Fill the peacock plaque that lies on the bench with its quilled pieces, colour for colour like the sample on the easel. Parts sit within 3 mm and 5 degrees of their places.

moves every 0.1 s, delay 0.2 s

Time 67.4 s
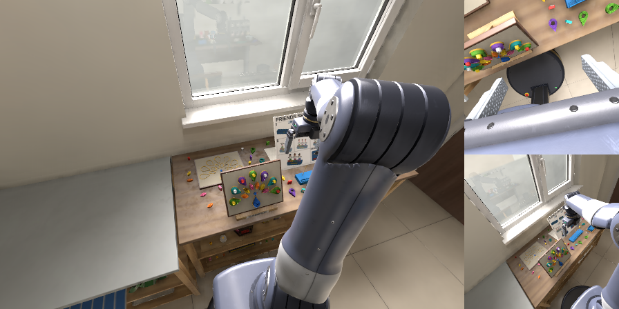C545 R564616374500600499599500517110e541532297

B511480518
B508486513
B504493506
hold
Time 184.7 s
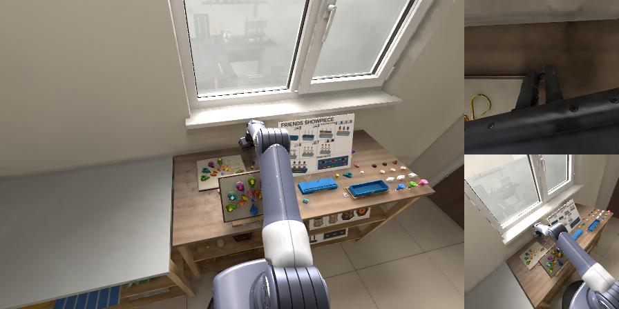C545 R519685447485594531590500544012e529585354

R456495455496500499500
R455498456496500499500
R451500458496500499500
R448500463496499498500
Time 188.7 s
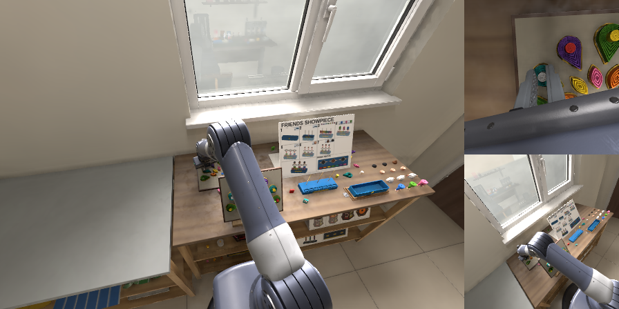C545 R464690415485594530590500544021e499576342

hold
hold
R500492499
R502486500
R513485500499500499500
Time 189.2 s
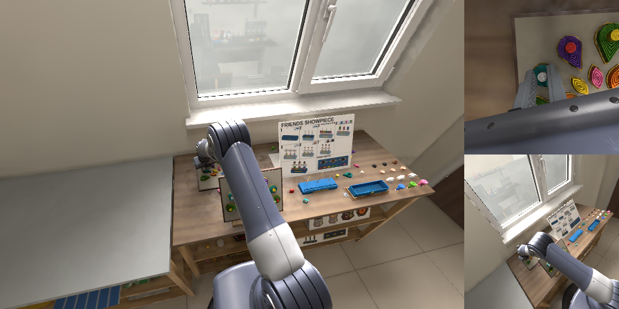C545 R464689415485594530590500544018e499575342

R527489501496500498505
R542492504494501498500
R553496505493501497500
R559498504492501496500
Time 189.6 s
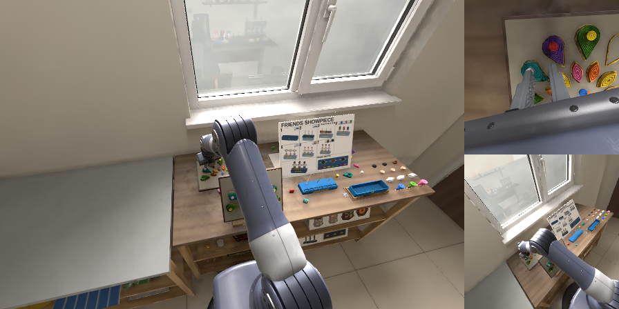C545 R475684416488596525590500543023e505571342

R561498504492501496500
R561499505492500496500
R560500505492500496500
R560502504492501496500
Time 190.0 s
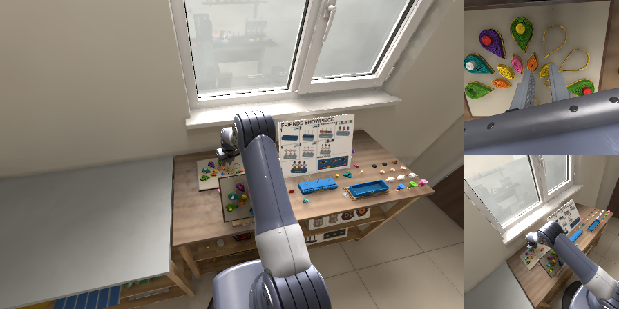C545 R500684418493599513590501543023e518572346

R557503504493501496500
R547506504494501496500
R534508502495501497500
R519508501
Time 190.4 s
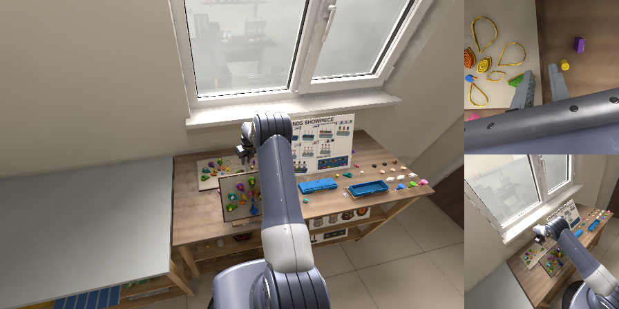C545 R524686420498600503591501541023e528577350

R508506500
R502503499
hold
hold
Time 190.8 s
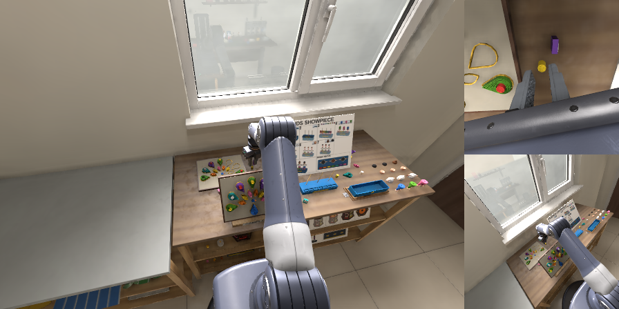C545 R529689420500600500591500541023e531579352

hold
hold
hold
R500499500
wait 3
R500507499
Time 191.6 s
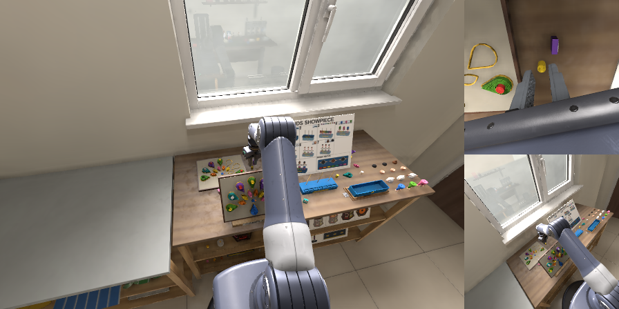C545 R529689420500600500591500541023e531580352

R500514499
R500514499
R500509499
R500504499
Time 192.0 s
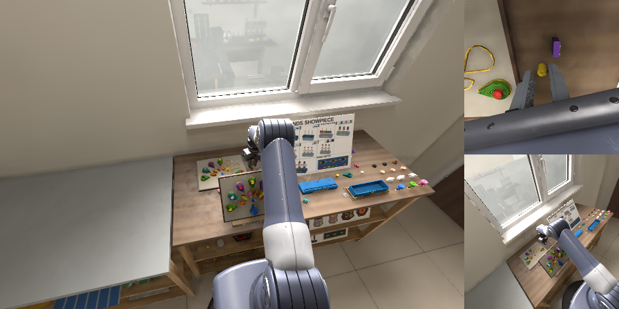C545 R529693420500600500591500541023e531582353

hold
hold
R500499499500500500485
hold
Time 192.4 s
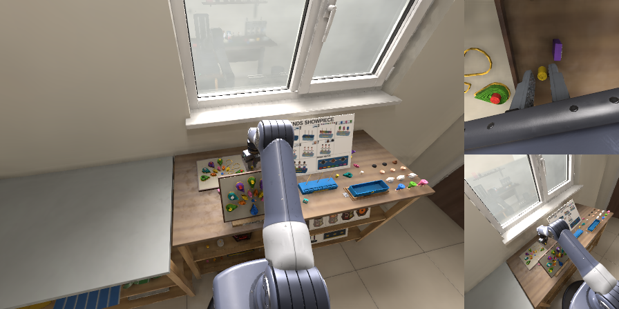C545 R529694420500600500591500541023e531583353

hold
hold
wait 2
R500492499
R498484499
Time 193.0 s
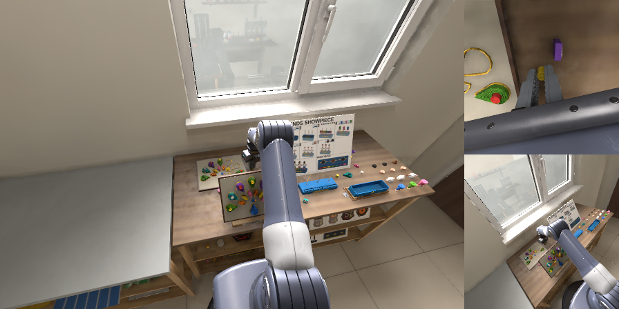C545 R529694420500600500591500541012e531583353

R487474495499500499500
R474470491498499499500
R458476486498499499500
R447487483497500499500
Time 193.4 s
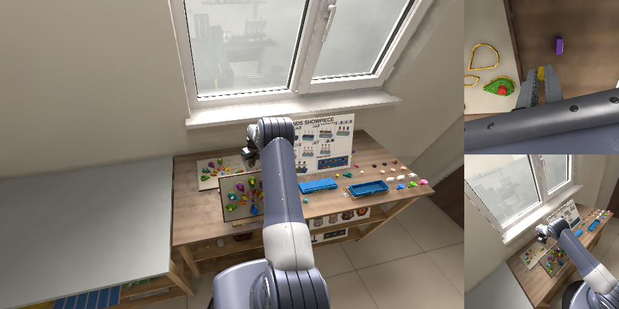C545 R525686419500600500591500541012e527577350

R441494482496499499500
R442498481497499499500
R442499481497499499500
R442499481497499499500
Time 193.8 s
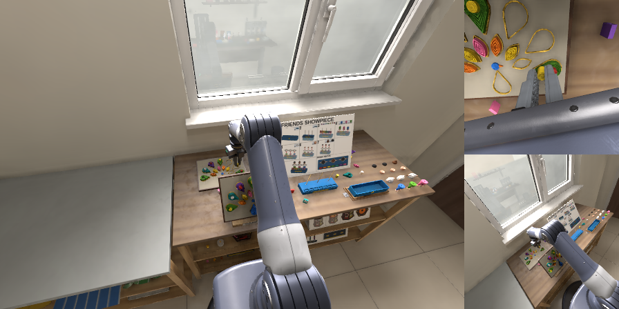C545 R502681412502600495591500542012e514574347

R443501481496499499500
R445502482497499499500
R455505486498500499500
R466507489498500500500
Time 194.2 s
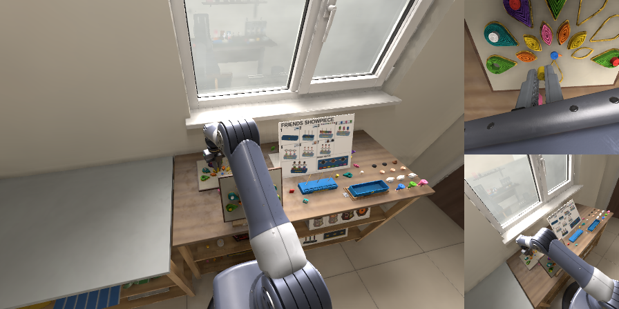C545 R476682404505599490590500544012e500578344

R481508493
R492506497
R498503499
hold
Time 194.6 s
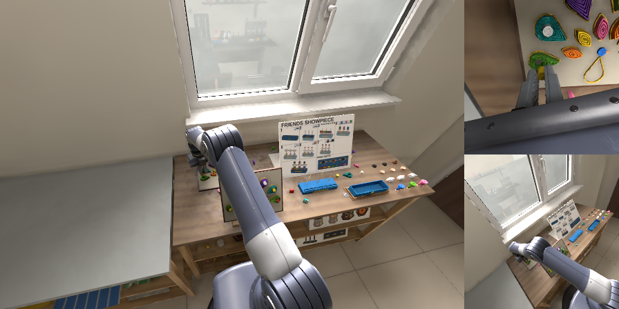C545 R464685400506599488590500544012e494583343

hold
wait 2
R502499499
hold
hold
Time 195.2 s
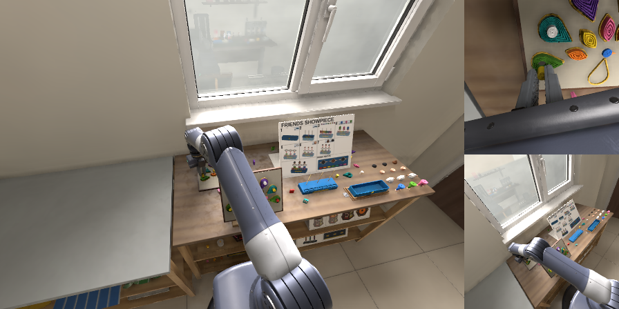C545 R463685400506599488590500544012e494583343

hold
R501502500499500500500
R502505500
R501505500
R501503500
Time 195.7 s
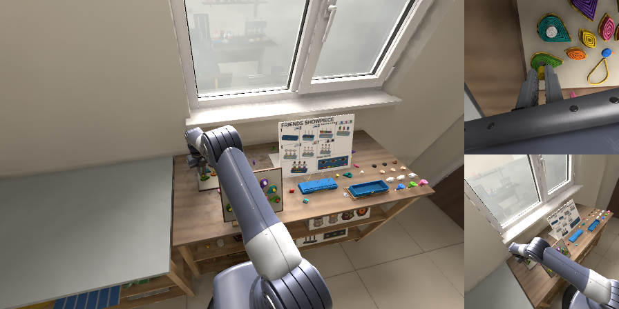C545 R463686400506599487590501544012e494584344

R500503500
R500503501
R500502500
R501501499
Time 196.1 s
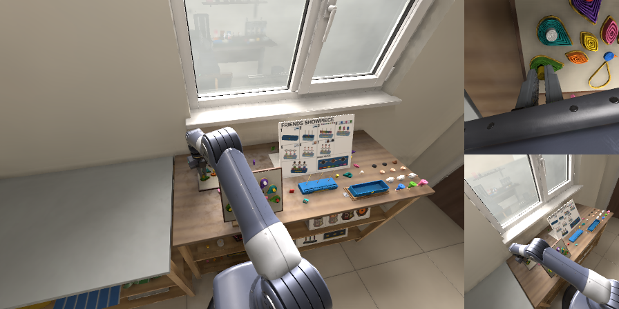C545 R463688401506599487590501544012e494586345

R501500499
hold
hold
R501500499505500502500
R501500499510500505500
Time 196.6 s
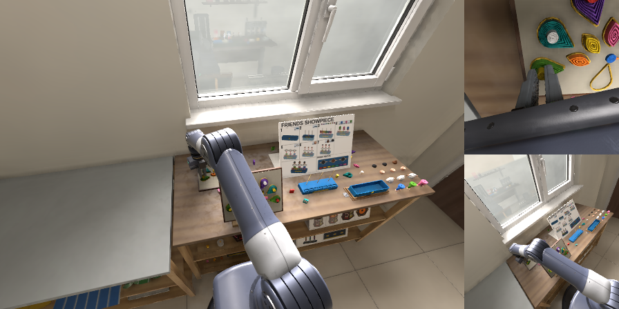C545 R463689401506599487590501544012e494586345

R501501498509500505500
R502502498505500503500
R501503499
R501503500501500500514
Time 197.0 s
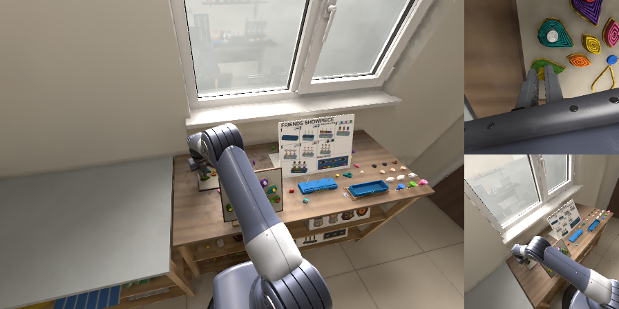C545 R463690401500600498590501544012e495579342

R501501500501500500506
hold
hold
hold
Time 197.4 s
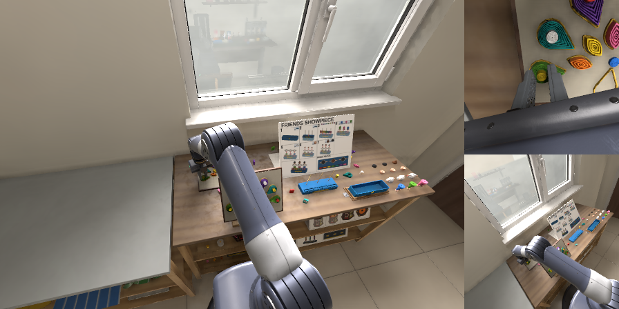C545 R464691401500600500590500544018e495579342

hold
R500494499
R501489499
R501489498
R502489496
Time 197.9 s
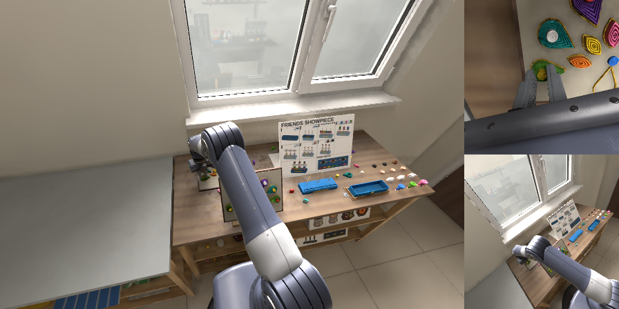C545 R463689401500600500590500544018e495578342

R502475490
R503457485
R505445481
R506442480
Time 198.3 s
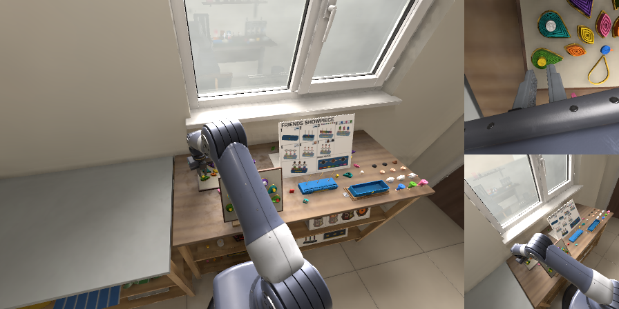C545 R464678397500600500590500544018e497569337

R505451482499500500500
R504462486
R502476491
R501487494
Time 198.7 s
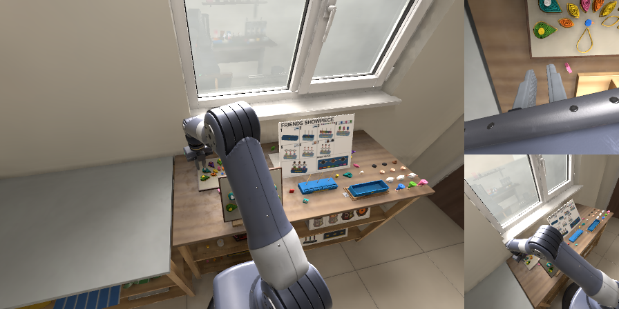C545 R466657390500600499590501544018e502555326

R501495497
hold
hold
hold
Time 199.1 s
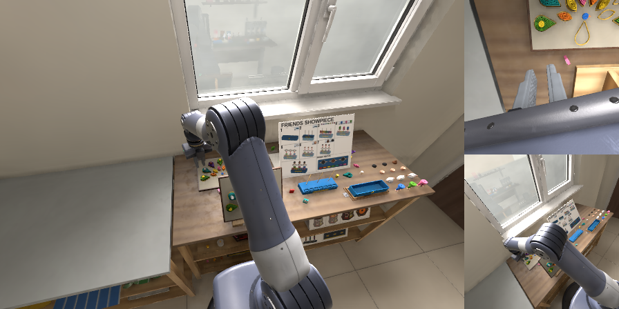C545 R466654388500600499590501544018e502553325

B500498500
B500492501
B501483501
B501473501
B501465501
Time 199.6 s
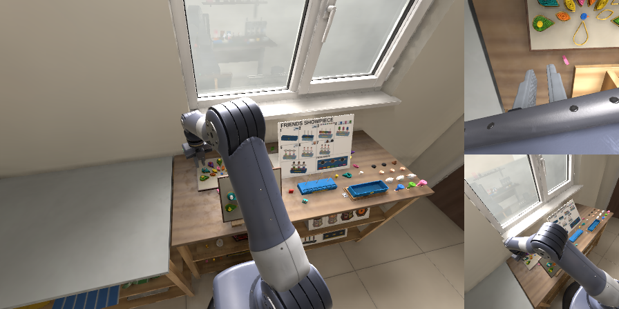C545 R466654388500600499590500544018e503553325

B501458502
B502451502
B502444503
B502439503
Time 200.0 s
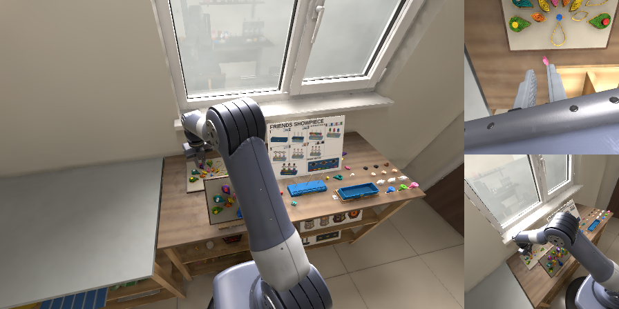C545 R466654388500600499590501544018e503553325

B503436503
B503433503
B502432503
B502432503
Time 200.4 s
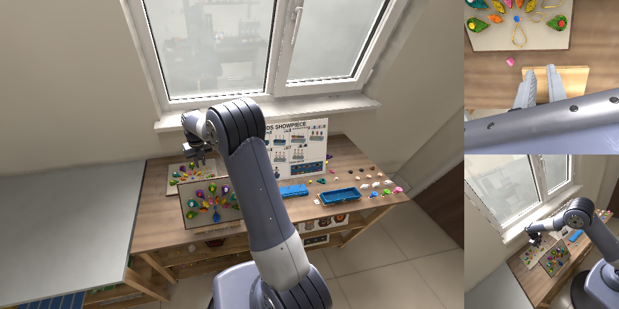C545 R466654388500600499590501544018e502553324

B503433503
B503435502
B502437502
B502443503
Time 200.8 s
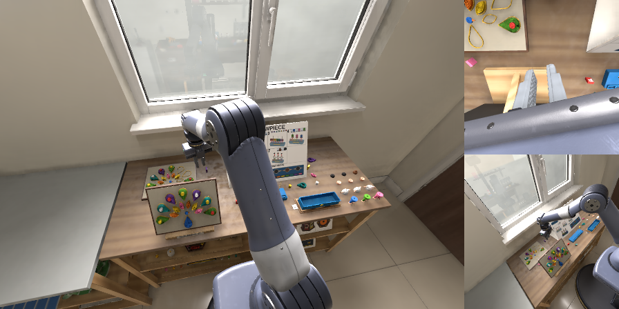C545 R466654388500600499590501544018e502553325

B502447503
B502454502
B501462501
B501470501
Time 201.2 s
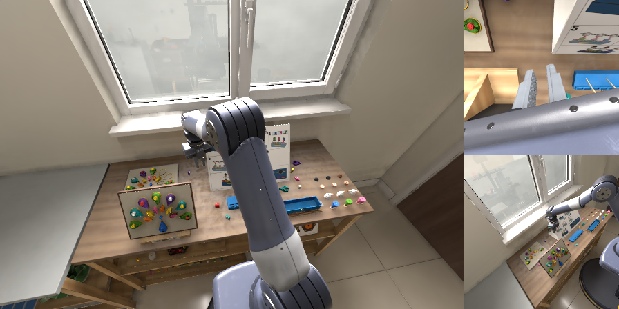C545 R465654388500600499590501544018e502553324

B501479501
B501488501
hold
hold
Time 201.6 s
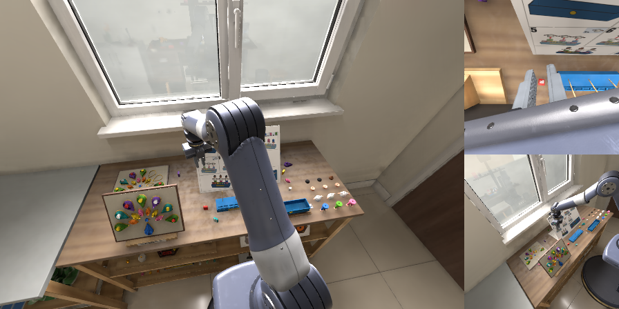C545 R465654388500600499590501544018e502553324

R507499498500498500522
R518499497500495501500
R533499495500490502500
R547500493500486502500
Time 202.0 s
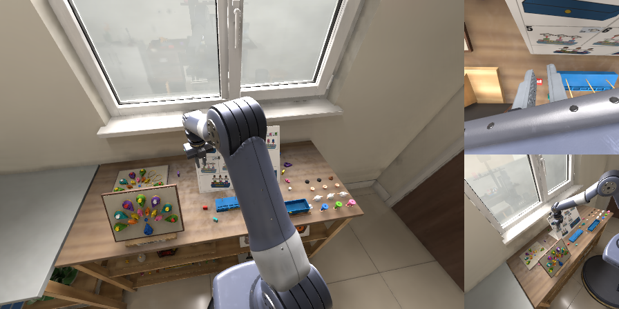C545 R469654388499600499588501547028e504552324

R557499492500483502500
R562499491500481502500
R563499491500481502500
R563499491500481502500
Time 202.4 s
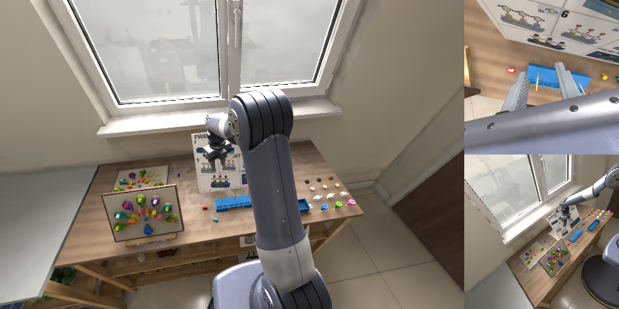C545 R492654385496600498574504567040e516545321

R563499490501481502500
R564499491501480502500
R563499493501480502500
R564500496501480502500
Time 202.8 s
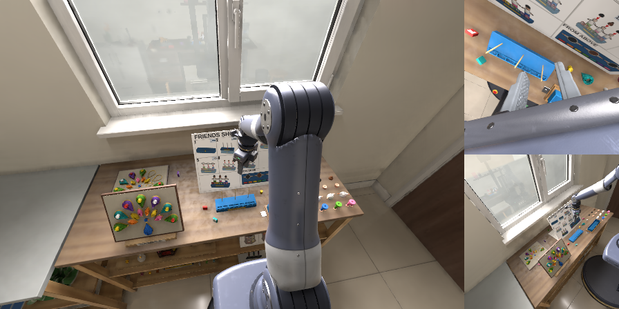C545 R520653381492600498551506586040e529541317

R564500502501479502500
R562500510501479502500
R558499521501479502500
R552499532502479502500
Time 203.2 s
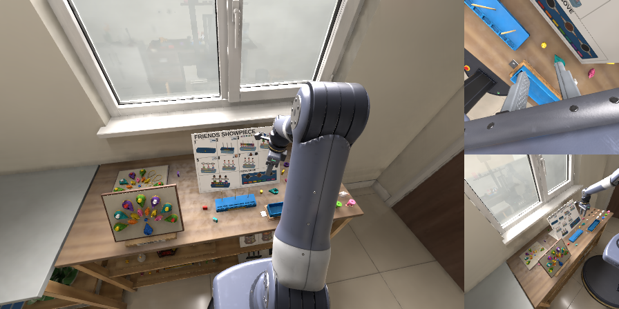C545 R547654382489599497522506597040e542542319

R544500543502481502500
R536501551502483502500
R527503555502485502500
R523508557502486502500
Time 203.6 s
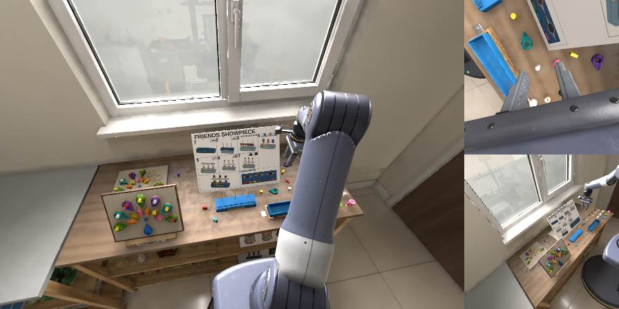C545 R566654399486599495493504600040e552554331

R519523551502488502500
R515539542502490501500
R510551529502493501500
R506557519501496500500
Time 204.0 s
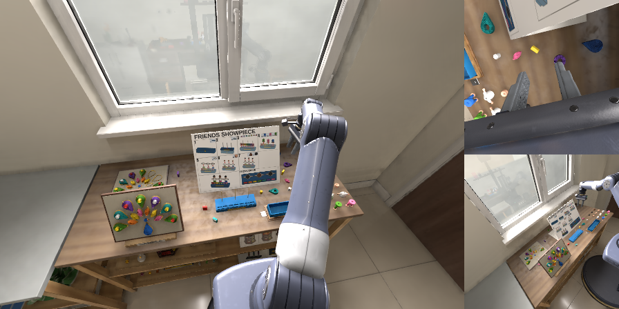C545 R576663421484599494474501597040e559580348

R503550510
R500540504501500500500
R499525501
R499513500
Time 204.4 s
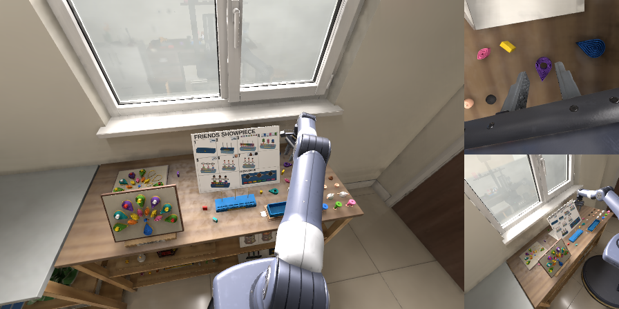C545 R578685427483598494470501596040e561600354

R499505499
hold
hold
R500504499
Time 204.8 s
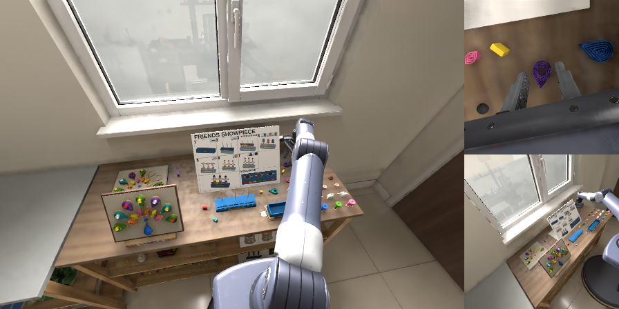C545 R577689427483598495471500596040e562602354

R500510499
R500513498
R500513498501501500500
R499510498
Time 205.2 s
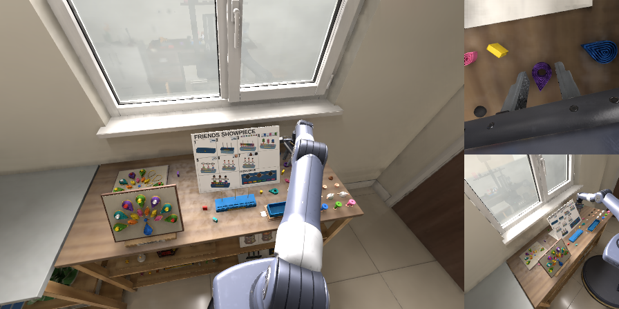C545 R577692427483598495471500596040e562604355

R499505498500501500500
R500501499
hold
R500499499
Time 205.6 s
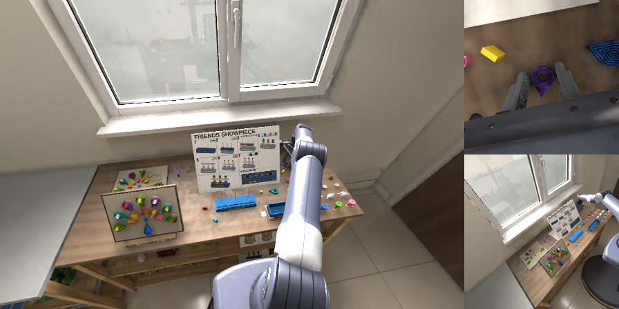C545 R577696426483598495472500596040e562605355

R499499499500500500485
hold
hold
hold
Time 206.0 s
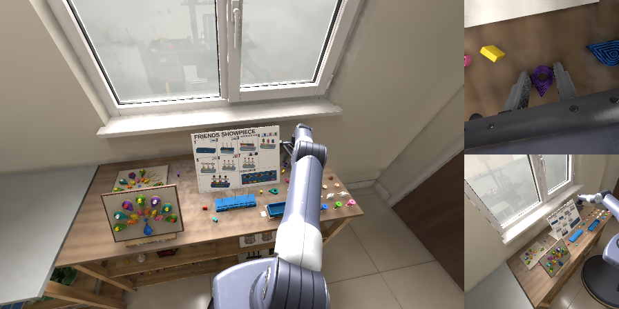C545 R577696426483598495472500596030e562605355

hold
R500499499500500500493
R500499499500500500504
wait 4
R500493499
R500484498
R501471494
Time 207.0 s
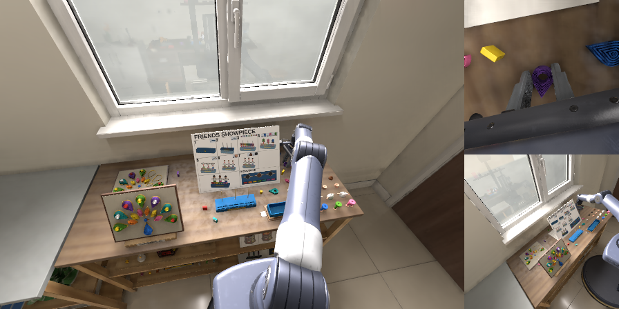C545 R577695426483598495472500596030e562605355

R502461487
R504455477
R505454468
R506455462
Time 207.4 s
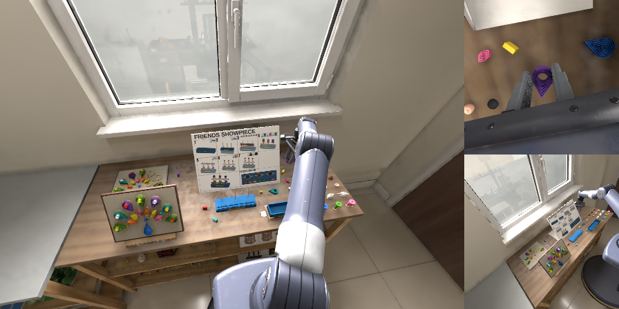C545 R578680421483598496472500596030e562588350

R506460462
R505468469
R504476475
R502486484
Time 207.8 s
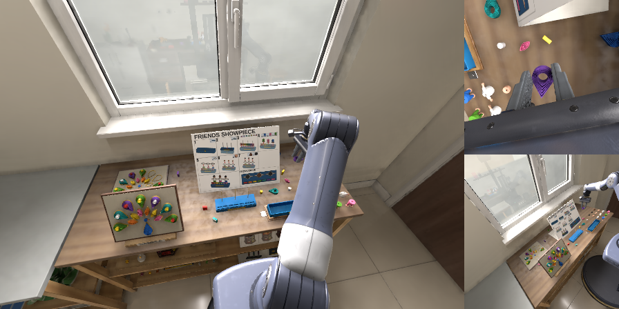C545 R581662406483599496472499596030e561566338

R501491491
hold
hold
hold
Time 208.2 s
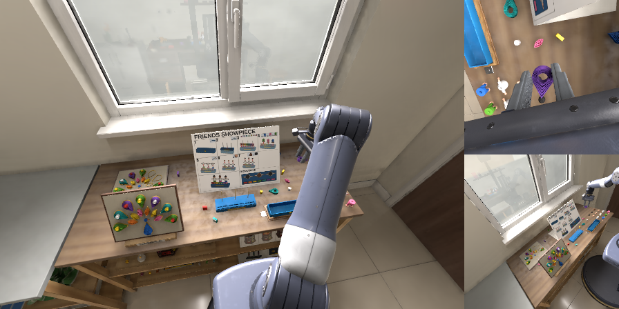C545 R581658401483598495472500596030e561562335

R500499499 B500503500
B500512500
B500526499
B500541499
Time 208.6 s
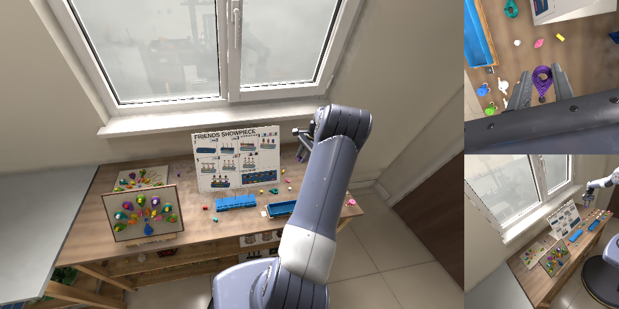C545 R581658401483598495472500596030e560562335

B500550499
B500557499
B500559499
B500558499
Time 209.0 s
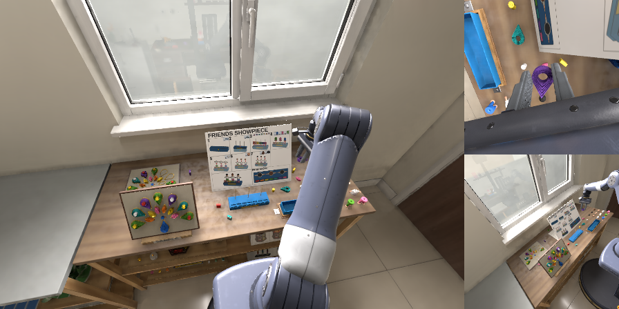C545 R581658401483598495472500596030e561562335

B500554499
B500546499
B499534499
B499521499
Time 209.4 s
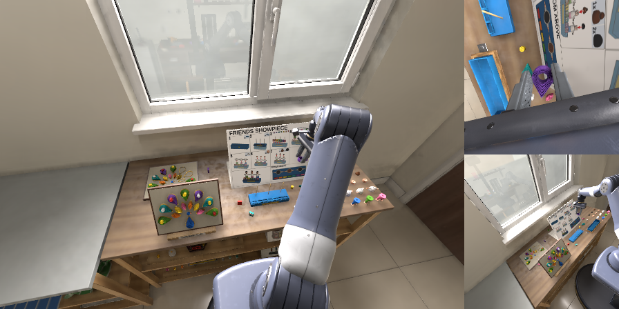C545 R582658401483599495472500596030e562562335

hold
hold
hold
hold
